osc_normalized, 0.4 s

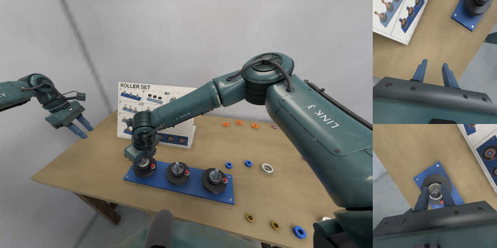R 436 110 88, 23 27 -94, 76 -65 0, 29. L 562 335 147, -2 -27 -96, -100 9 0, 38. Base. Camera 112 -15 491, 78 -12 -61, -16 -99 0

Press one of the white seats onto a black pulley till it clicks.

[-0.003, -0.017, 0.261, 0.000, 0.000, 0.000, 0.47, 0.000, 0.000, 0.000, 0.000, 0.000, 0.000, 0.32, 0.001, 0.002, 0.001]
